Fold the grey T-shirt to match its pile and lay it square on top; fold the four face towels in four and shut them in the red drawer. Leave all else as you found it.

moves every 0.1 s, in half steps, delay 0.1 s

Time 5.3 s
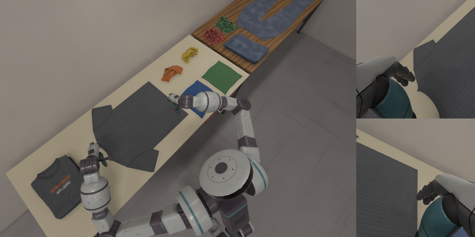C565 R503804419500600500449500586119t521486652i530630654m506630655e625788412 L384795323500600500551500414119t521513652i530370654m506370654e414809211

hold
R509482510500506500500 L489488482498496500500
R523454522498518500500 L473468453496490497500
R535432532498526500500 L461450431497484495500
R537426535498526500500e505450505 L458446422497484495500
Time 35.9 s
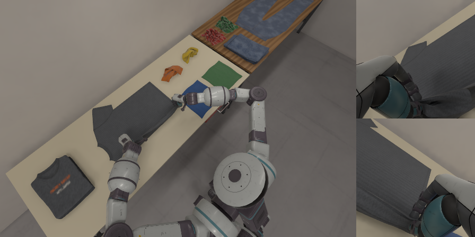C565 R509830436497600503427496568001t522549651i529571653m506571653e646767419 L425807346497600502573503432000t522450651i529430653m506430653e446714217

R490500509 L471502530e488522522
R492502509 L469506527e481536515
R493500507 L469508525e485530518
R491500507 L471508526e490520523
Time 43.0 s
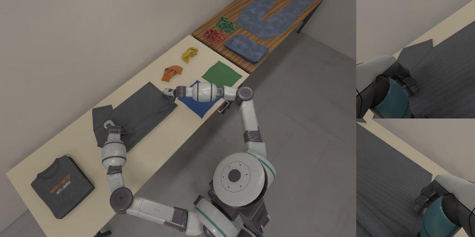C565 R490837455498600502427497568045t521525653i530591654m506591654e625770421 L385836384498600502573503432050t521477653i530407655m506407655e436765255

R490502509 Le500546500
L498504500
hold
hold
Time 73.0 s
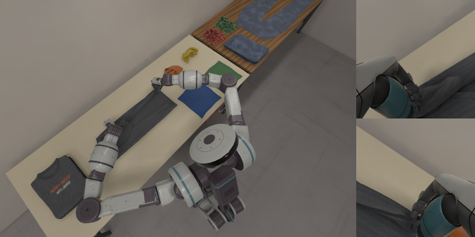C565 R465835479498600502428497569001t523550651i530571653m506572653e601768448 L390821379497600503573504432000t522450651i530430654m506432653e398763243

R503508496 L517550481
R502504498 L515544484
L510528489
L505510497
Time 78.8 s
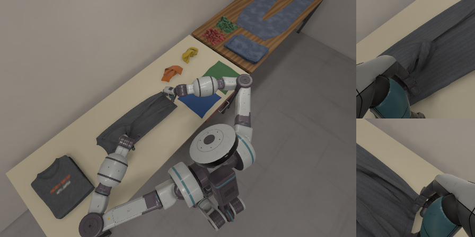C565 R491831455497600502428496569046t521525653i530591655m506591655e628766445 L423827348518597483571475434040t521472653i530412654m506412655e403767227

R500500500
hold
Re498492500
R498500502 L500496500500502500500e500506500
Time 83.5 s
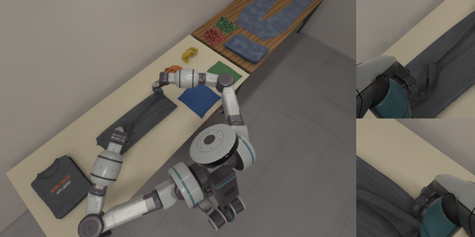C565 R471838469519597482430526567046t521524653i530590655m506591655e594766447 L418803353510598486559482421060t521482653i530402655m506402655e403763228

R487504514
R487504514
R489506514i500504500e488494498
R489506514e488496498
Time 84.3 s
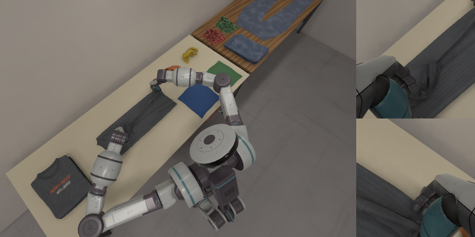C565 R466837474519597482430526566048t521524653i530593655m505592655e588766447 L418803353510598486559482421060t521482653i530402655m506402655e403764228

R508444487505492507500t500498500i500500499
R516452478509488510500t500498500i500499500e542480503
R522458475508486512500t500497500m500501500e552478503
R528462468508486512500i500501500
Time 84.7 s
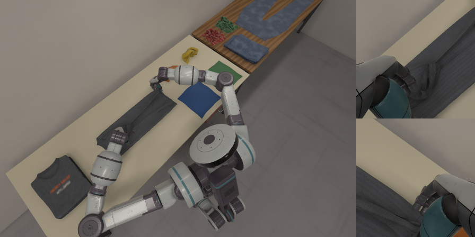C565 R468826472516598487426521563051t521523653i530595654m505595655e594762447 L418803353510598486559482421060t521482653i530402655m506402655e403764228

R530468465507488509500
R531474461507488509500t500498500i500502500m500502500
R529480462505490509500t500498500
R518490475503494505500
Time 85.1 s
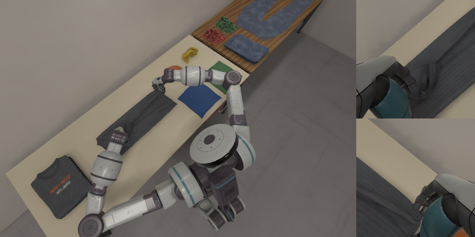C565 R474819465509599494419511557055t521520653i530596654m505596655e606759447 L418803353510598486559482421060t521482653i530402655m506402655e403764228

R508496491
hold
hold
hold
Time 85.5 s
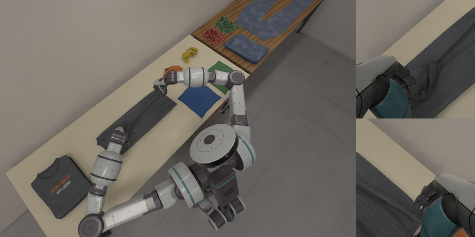C565 R476818462507600496417508555057t521519653i530597655m505597655e610759447 L418803353510598486559482421060t521482653i530402655m506402655e403764228

hold
hold
hold
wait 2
L498500500
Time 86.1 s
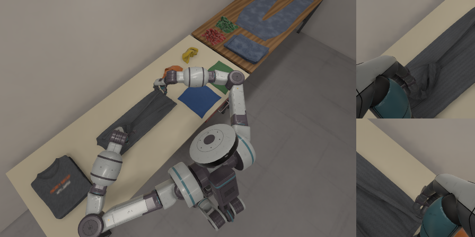C565 R476818462507600495417509555057t521519653i530597655m505597655e610759447 L418803353510598486559482421060t521482653i530402655m506402655e403764228

hold
L498498498
L498498498
L496498497
L496500497500500502500
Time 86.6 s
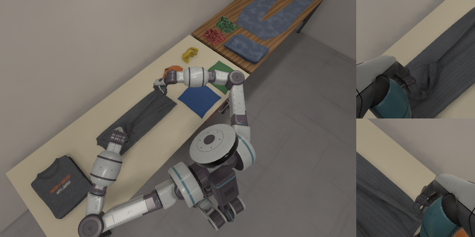C565 R476818462507600495417509555057t521519653i530597655m505597655e610759447 L417803353510598486559482421060t521482653i530402655m506402655e403764228

L496500497
Le503494496
L496498497
L496496497
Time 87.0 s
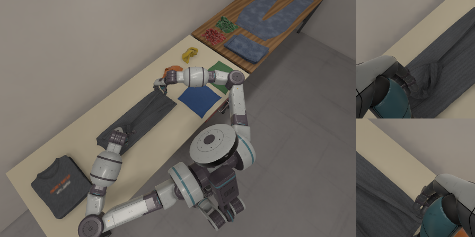C565 R476818462507600495417509555057t521519653i530597655m505597655e610759447 L417803352510599486559483421060t521482653i530402655m506402655e403763227

L496498497
Re500500502 L494498497e503494496
R500500500 L494498497500500502500e503494494
L494498497e503496496
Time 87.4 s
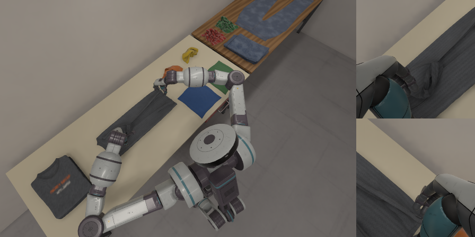C565 R476818462507600495417509555057t521519653i530597655m505597655e610759447 L416802352510598486559483421060t521482653i530402655m506402655e403763226

L497498495e503498494
L495498495e505494495
L495498495
L494498497
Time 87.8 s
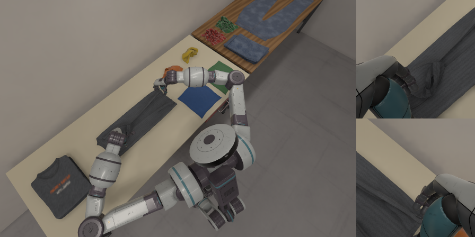C565 R476818462507600495417509555057t521519653i530597655m505597655e610759447 L415802351509599486559483421060t521482653i530402655m506402655e404762225

L495500495500500502500
L495500495e505496493
L495498495e503496492
L495496495e505494497
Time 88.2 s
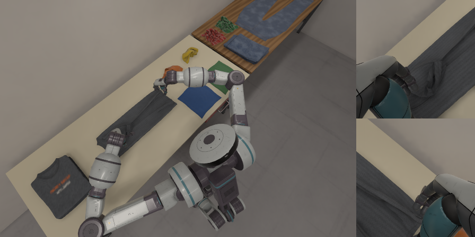C565 R476818462507600495417509555057t521519653i530597655m505597655e610759447 L413802350508599486559484421060t521482653i530402655m506402655e404762224

L493500495e503500496
L493500495e505498497
L493500495e503500494
L495498495e503500492
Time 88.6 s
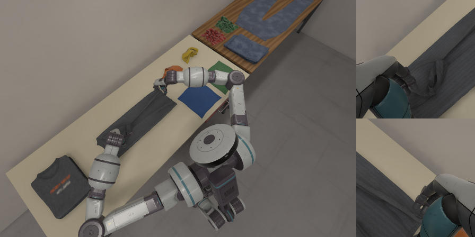C565 R476818462507600495417509555057t521519653i530597655m505597655e610759447 L412802349508599485559484421060t521482653i530402655m506402655e405761223

L495500495e503500492
L495498495e503500492
L495498495e503500492
L495500495e503500492
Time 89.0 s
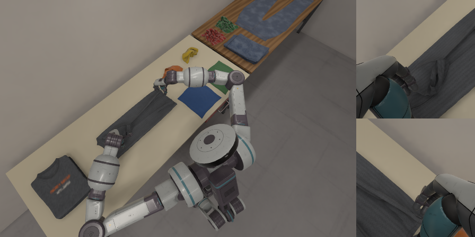C565 R476818462507600495417509555057t521519653i530597655m505597655e610759447 L411801348508599486559484421060t521482653i530402655m506402655e406761222

L493500495e503502492
L493500495e503500492
L495500495502500500500e505502493
L494500497e505498493
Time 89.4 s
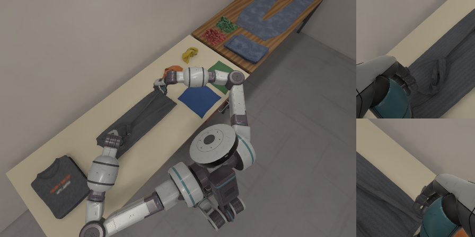C565 R476818462507600495417509555057t521519653i530597655m505597655e610759447 L409801347508599486559484421060t521482653i530402655m506402655e406762220

L495500495e503504492
L495500495e503504496
L496502497e501506496
Re498502500 L496502497e503502496
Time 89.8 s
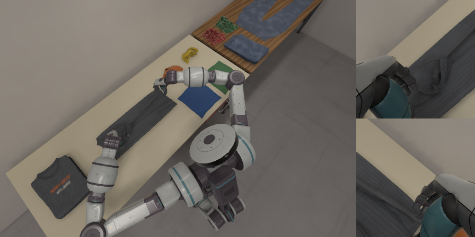C565 R476818462507600495417509555057t521519653i530597655m505597655e610759447 L408801346508599487559485421060t521482653i530402655m506402655e407762219

L494500497e501504494
Re500496500 L494498497502500500500e503502494
L496502497e503502494
L496502497502502500500e503506494
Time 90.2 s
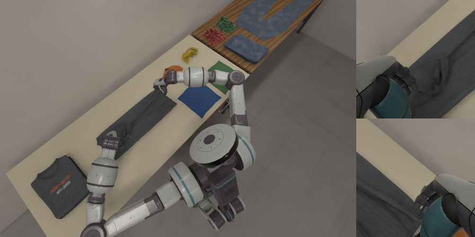C565 R476818462507600495417509555057t521519653i530597655m505597655e610759447 L408801345508599487559485421060t521482653i530402655m506402655e407763218

Le502502498
L496502499e501504494
L498504500500502498500e500504498
L496498501e501504496
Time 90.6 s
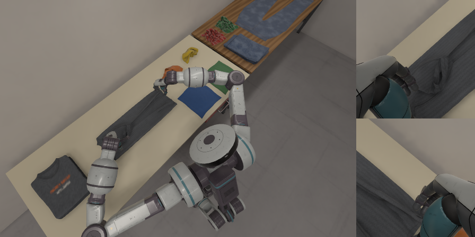C565 R476818462507600495417509555057t521519653i530597655m505597655e610759447 L407802345508599488559486420060t521482653i530402655m506402655e408764217

Le500506500
L498502500502502500500e500506498
Le500508498
L498500502502502500500
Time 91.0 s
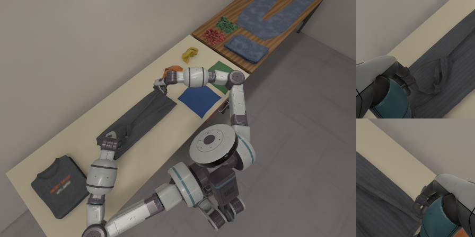C565 R476818462507600495417509555057t521519653i530597655m505597655e610759447 L406802345508599488558486419060t521482653i530402655m506402655e408765217

L500504502500502498500
L500502502500502498500e498506502
L499502504e498506500
L499500504502502500500e498504500
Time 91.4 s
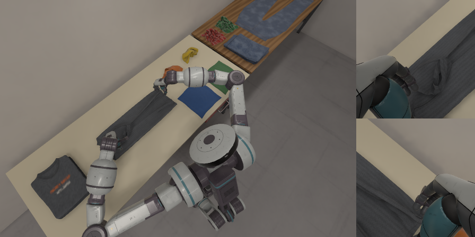C565 R476818462507600495417509555057t521519653i530597655m505597655e610759447 L406802345509599489556486419060t521482653i530402655m506402655e408766217

Le498504502
L500502502502504500500
L499500504
L499502504
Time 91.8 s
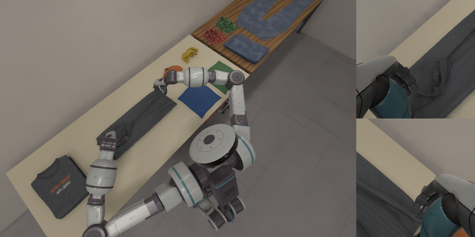C565 R476818462507600495417509555057t521519653i530597655m505597655e610759447 L406803346508599490555487417060t521482653i530402655m506402655e408767217

L501502504500502500500
L501502504
L501500504500504500500
L501500504
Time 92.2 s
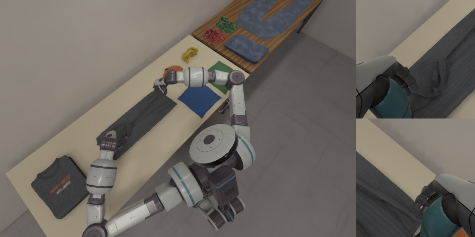C565 R476818462507600495417509555057t521519653i530597655m505597655e610759447 L406803347508599490554487417060t521482653i530402655m506402655e407768217

L501500504502502500500
L501500504502502500500
L499500504
L501500504500504500500e498502502
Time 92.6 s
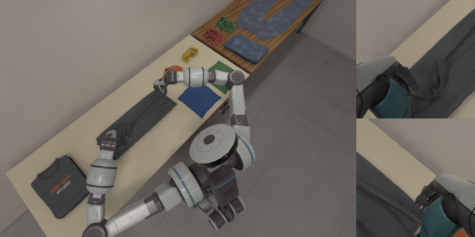C565 R476818462507600495417509555057t521519653i530597655m505597655e610759447 L406803348508599490552488415060t521482653i530402655m506402655e407769218

L501500504e500500500
L501500504500502500500e498502502
L501502504500502500500
L499500506
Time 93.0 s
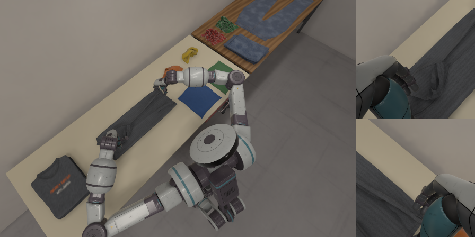C565 R476818462507600495417509555057t521519653i530597655m505597655e610758447 L407803349508599490550488415060t521482653i530402655m506402655e407769219

L499498506500502500500
L499498504500504500500
L501498504
L501500504502502500500
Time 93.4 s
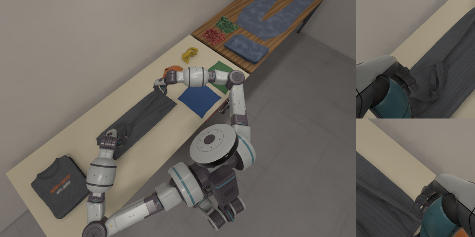C565 R476818462507600495417509555057t521519653i530597655m505597655e610758447 L407803350507599490549488413060t521482653i530402655m506402655e406771220

Le502492500
L500498502500502502500
L500496502
L499500504500502500500
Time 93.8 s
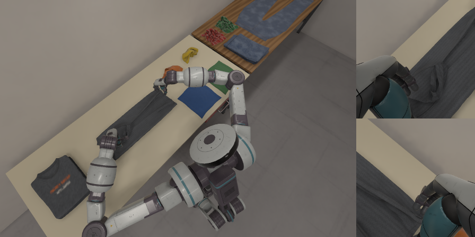C565 R476818462507600495417509555057t521519653i530597655m505597655e610758447 L407802350506599491548489413060t521482653i530402655m506402655e406771220

L499500504
L500498502500502500500
L502498502
L502498502500502502500
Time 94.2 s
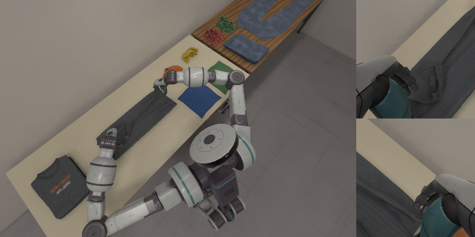C565 R476818462507600495417509555057t521519653i530597655m505597655e610758447 L407802351506599490547489412060t521482653i530402655m506402655e405773221

hold
L500500502
L500500502
L500500502500502500500
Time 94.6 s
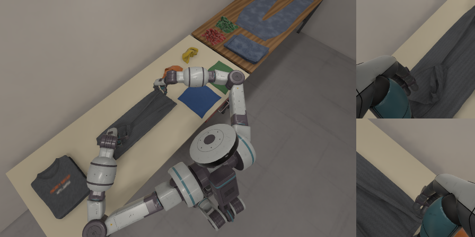C565 R476818462507600495417509555057t521519653i530597655m505597655e610758447 L407802351506599490546489412060t521482653i530402655m506402655e405773222

L500498502
hold
L500500502
hold
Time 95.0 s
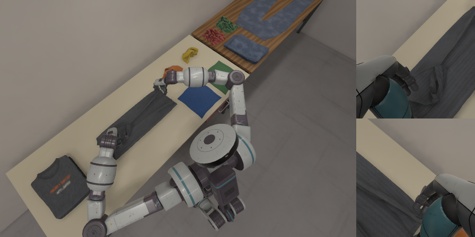C565 R476818462507600495417509555057t521519653i530597655m505597655e610758447 L407802352505599490545489412060t521482653i530402655m506402655e405774223

hold
L500498500502502502500e501482494
Le501476492
Le503478494
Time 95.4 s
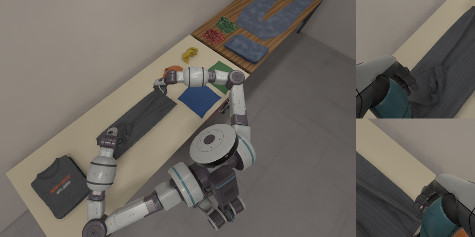C565 R476818462507600495417509555057t521519653i530597655m505597655e610758447 L407802352504599490545489411060t521482653i530402655m506402655e405773223

L500500500
Le500492500
Le500490500
Le500492502
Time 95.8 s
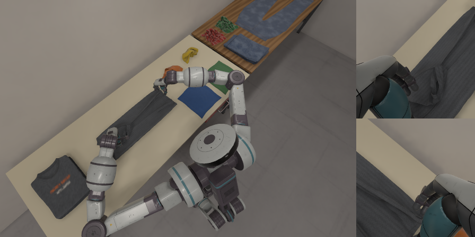C565 R476818462507600495417509555057t521519653i530597655m505597655e610758447 L407802352504599491545490411060t521482653i530402655m506402655e405771222

L500500500e498494502
Le500492502
Le500492502
hold
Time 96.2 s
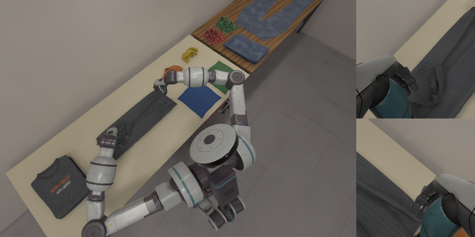C565 R476818462507600495417509555057t521519653i530597655m505597655e610758447 L407802352504599491545490411060t521482653i530402655m506402655e405771222

hold
R497500495500498500500 L498500502500502500500
R485494467500490502500 L485500508500508500500
R470488436500482502500 L469502513502516500500
R461486418500476502500e474492500 L459502517502520498500
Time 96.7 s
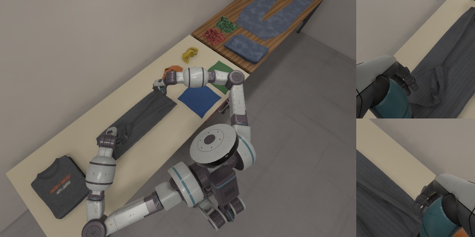C565 R474817458507600495415508552057t521519653i529597655m505597655e609759447 L405801353504599491541490410060t521482653i530402655m506402655e405771222

R457488416500476502500 L457502517502522498500
R459488418500476502500 L461504518504522501500
R459494418500476502500 L463506516504522501500
R459490420500476502500e458496499 L463504516504520501500
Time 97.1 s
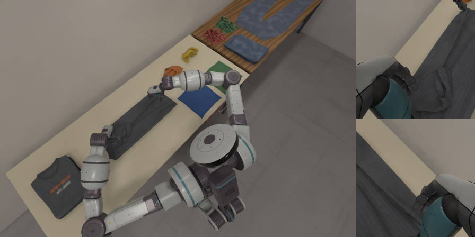C565 R466815441506600497407507536057t521519653i529597655m505597655e603758447 L396802356503600492527492404060t521482653i530402655m506402655e404773225

R457492418500476502500e456490497 L463502516504520501500e493516517
R457492420500476502500 L463504514504522501500e492510521
R455490419499476504500 L463502514504522501500
R457500420500476502500 L467510513502522500500
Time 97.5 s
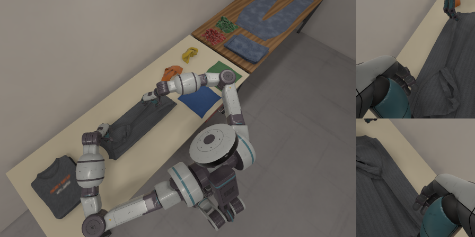C565 R457813424505600498402505520057t521519653i529597655m505597655e593756447 L389803360502600494511494401060t521482653i530402655m506402655e403775228

R454496421500476502500e448504493 L467508515502522500500
R452496421500474502500e445500491 L467508515502522500500
R453496419499474504500e441500488 L469508513504522501500
R452498421499476504500e443506488 L472508511504522501500
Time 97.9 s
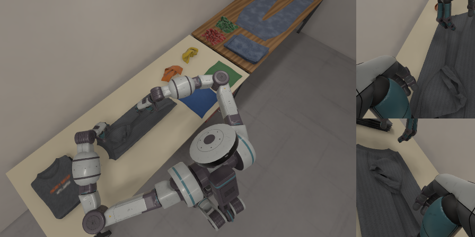C565 R447812408504600500400504502057t521519653i529597655m505597655e582757445 L382804363501600495496495400060t521482653i530402655m506402655e401779233

R454498423500476502500e440508486 L470508511502522500500
R452500423498476502500e438508484 L472510511502522498500
R450498423499474504500e436510481 L471510513504522499500
R450500423499474504500e437512479 L474512510504522501500
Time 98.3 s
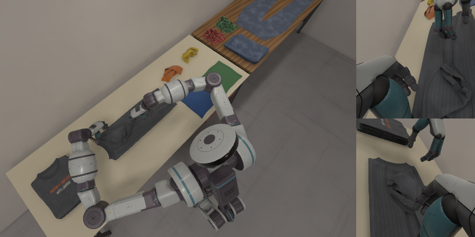C565 R438812392503600500401502485057t521519653i529597655m505597655e569758442 L376806365501600498480498402060t521482653i530402655m506402655e399782238

R450500423499474504500e431508474 L476510510502524502500
R448500424500476502500 L478510509502524500500
R448502424500476502500 L478514509502522500500m500501500
R445504426499474504500 L478516509502520500500
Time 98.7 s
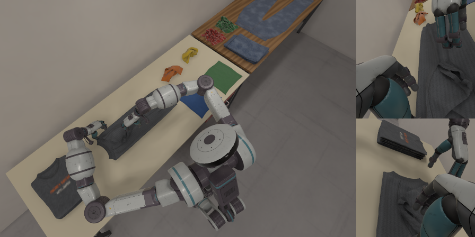C565 R427812376501600500406501467057t521519653i529597655m505597655e555760437 L371808367500600500463500407060t521482653i530402655m506402655e398785245

R447510426497474504500e431522464 L478518509502520500500t500499500i500501500
R447518428498476502500e430524460 L480524509502520498500
R447524430500476502500e432528458 L483530507500520498500i499500500
R447530430499476504500e434536457 L483534505500520500500t500499500i500501500
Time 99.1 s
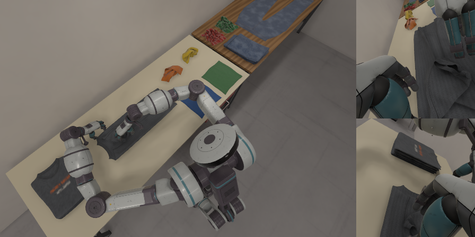C565 R416814361500600499413500451057t521519653i529597655m505597655e540764429 L367813369501600501450502413059t521482653i530402655m506402655e397789251

R448534435497476504500m500499500e439538455 L483536505500518500500i500501500m500501500
R448536437498476502500e436538449 L485536506502518500500
R448540437500476502500e436540445 L489540506502518498500t500499500i500501500
R446542436499478504500e437542441 L487542504502518498500
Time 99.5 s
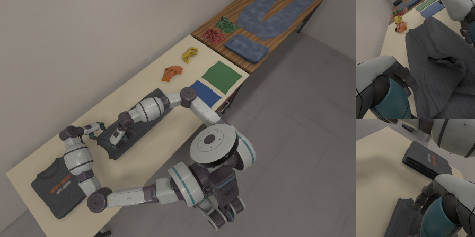C565 R405821348499600498423498436057t521519653i529597655m505596655e527771420 L364820370501600502439503421058t521481653i530403655m506403655e397792257

R449538441499480504500t500501500e445538442 L489540504500518500500
R468524462498486502500e466522462 L493524503
Re488508486 L500508502500504500500
R502500502
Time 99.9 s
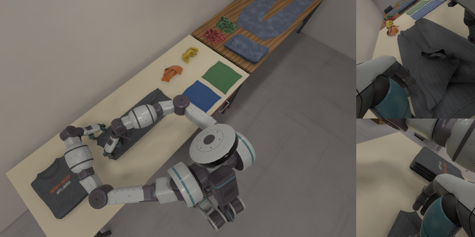C565 R396828338498600497432497427056t521520653i529597655m505596655e515778408 L362827371502600503432504427057t521481653i530404655m506403655e397795262

R504498501
hold
hold
L496502499
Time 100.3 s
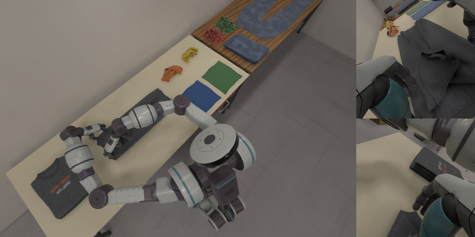C565 R397827338498600497431496427056t521520653i529597655m505596655e516779408 L362827371503600503432504427057t521481653i530404655m506403655e397795262

R498500502
hold
hold
L500500498
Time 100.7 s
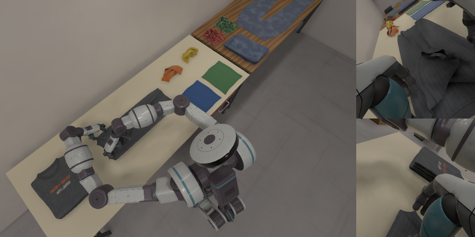C565 R397827338498600497431496427056t521520653i529597655m505596655e515779408 L362827371503600503432504427057t521481653i530404655m506403655e397795262

hold
R502508498 L500508500
R502524498 L500524500
R500538500 L500538500
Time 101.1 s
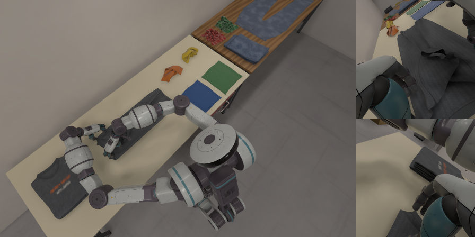C565 R397828338498600497431496427056t521520653i529597655m505596655e515779408 L362828371503600503432504427057t521481653i530404655m506403655e397795261

R498544502 L500542500
R500538500 L500536500
R502528498 L500528500
R502520500 L500522500
